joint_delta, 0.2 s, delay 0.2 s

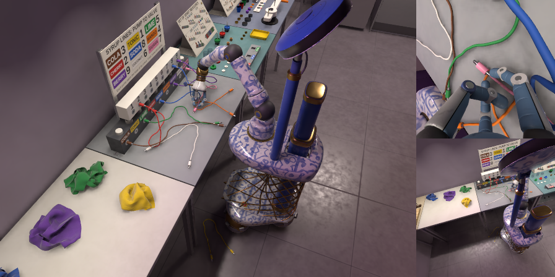R joints 24 41 -3 93 34 69 42, 504 -82 884, -3 58 -82, 2 -82 -58, 26, tips 0 28 103, 15 9 147, -15 8 146. Torso joints 497. Base. Camera -143 1226 2169, 27 -62 -74, -92 -39 -1

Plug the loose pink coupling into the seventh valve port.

R497509503508505482494499t500500500m500500500 B500500500
